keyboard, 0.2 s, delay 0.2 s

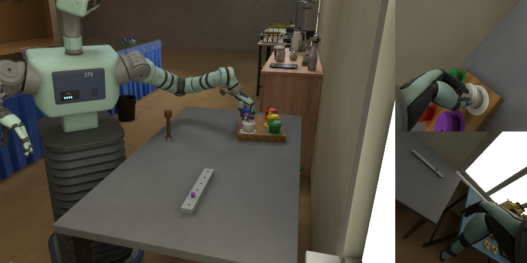R -474 360 841, 0 100 0, 88 0 -47, 81, tips 13 -10 103, 18 89 104, 3 90 105. L 213 480 1455, 0 100 0, -97 0 24, 8, tips 12 -28 105, 20 -47 105, 5 -49 106. Base. Camera 575, 0 35 94, 100 0 0

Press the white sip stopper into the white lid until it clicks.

L> r8 z22 thumb 0 4 0 index 0 -6 0 middle 0 -5 0
